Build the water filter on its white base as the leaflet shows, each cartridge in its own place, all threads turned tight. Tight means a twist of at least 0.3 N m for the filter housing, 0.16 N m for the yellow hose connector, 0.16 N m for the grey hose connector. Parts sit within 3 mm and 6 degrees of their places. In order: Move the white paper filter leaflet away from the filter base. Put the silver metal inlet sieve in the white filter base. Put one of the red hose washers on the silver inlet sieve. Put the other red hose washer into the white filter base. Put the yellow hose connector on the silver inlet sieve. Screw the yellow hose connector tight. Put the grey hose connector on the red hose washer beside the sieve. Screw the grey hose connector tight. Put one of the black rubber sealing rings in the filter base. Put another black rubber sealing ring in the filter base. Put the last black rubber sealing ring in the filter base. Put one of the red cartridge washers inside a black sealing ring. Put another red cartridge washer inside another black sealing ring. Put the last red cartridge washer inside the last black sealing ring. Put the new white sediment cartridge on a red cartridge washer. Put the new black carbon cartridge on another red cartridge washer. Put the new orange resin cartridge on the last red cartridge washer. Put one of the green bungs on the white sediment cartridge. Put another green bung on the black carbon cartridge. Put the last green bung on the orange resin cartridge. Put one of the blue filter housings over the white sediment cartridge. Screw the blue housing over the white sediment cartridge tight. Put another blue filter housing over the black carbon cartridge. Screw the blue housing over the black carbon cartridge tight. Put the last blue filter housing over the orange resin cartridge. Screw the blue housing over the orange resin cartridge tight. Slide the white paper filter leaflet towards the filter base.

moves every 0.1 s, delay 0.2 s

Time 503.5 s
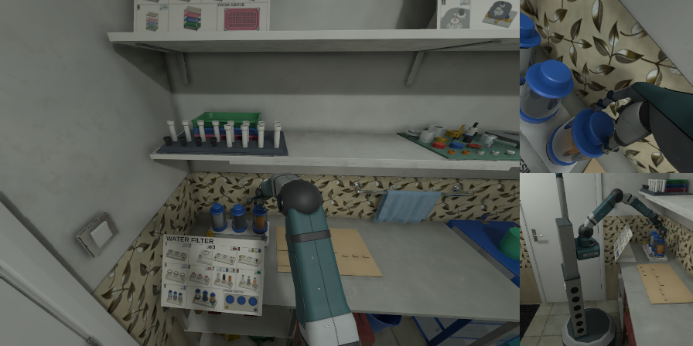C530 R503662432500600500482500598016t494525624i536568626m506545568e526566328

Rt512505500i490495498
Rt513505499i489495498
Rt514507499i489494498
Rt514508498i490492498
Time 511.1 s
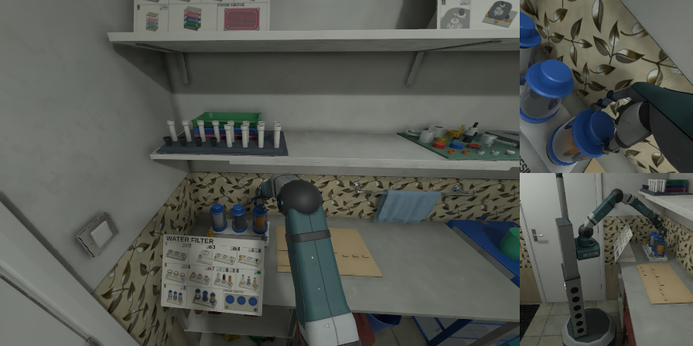C530 R503662432500600500482500598016t494525624i536568626m506545569e526566328

Rt510505500i492494498
Rt512504500i491495498
Rt514504500i490495498
Rt515505499i489494498
Rt516506499i489493498
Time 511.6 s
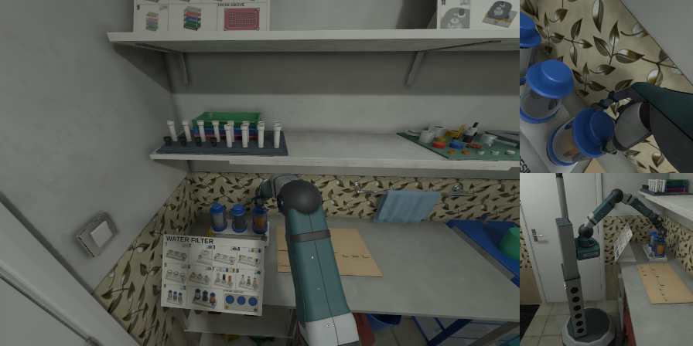C530 R503662432500600500482500598020t497523624i532571626m506545569e526566328

Rt515508498i490491498
Rt513509498i493490498
Rt507500500i495500500
Rt504497500i497503500
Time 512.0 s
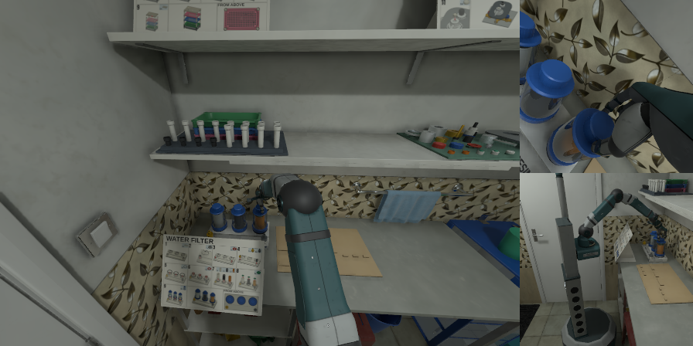C530 R503662432500600500482500598028t510517625i519576626m506545569e526566328

Rt502496500i499504500
R501500500t496497500i504503500
R501501500t486500500i513499500
Rt479506500i520494500
